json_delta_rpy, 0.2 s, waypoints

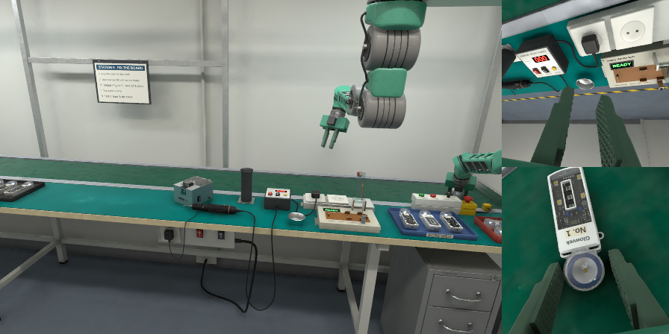R 638 -251 8, 56 -20 -81, -34 -94 0, 51. L 435 367 244, -45 23 -87, -45 -89 0, 26. Base. Camera -971 386 599, 93 21 -31, 22 -97 2

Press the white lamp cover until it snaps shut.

{"right": {"position": {"x": 0.2, "y": 0.0, "z": 0.3}, "rotation": {"roll": 0.0, "pitch": 0.1, "yaw": 0.0}, "grip": 0.50}, "left": {"position": {"x": 0.1, "y": 0.0, "z": 0.1}}, "base": {"forward": -0.1, "left": 0.2, "turn_left": 0.0}}
